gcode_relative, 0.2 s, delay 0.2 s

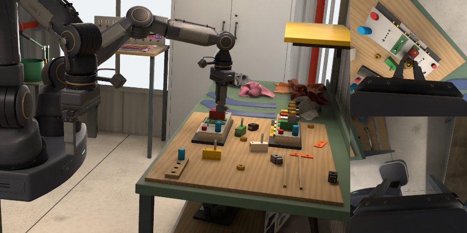R 296 -315 204, 0 0 -100, -8 -100 0, 110. L 572 471 126, 0 0 -100, -50 87 0, 24. Base. Camera 626 -1330 562, -12 96 -27, 99 13 4

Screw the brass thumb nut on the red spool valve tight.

T2 G91 G1 X-0.7 Y-0.2 Z-0.2 A0.0 B0.0 C0.0 S38.8
